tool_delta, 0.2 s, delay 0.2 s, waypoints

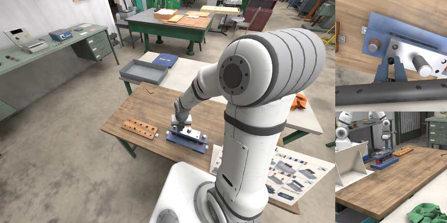R 79 623 351, 2 100 -2, 100 -2 1, 11. Base. Camera 766, 0 78 62, 100 0 0

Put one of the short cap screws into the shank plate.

R500502500501498603489 B500500500
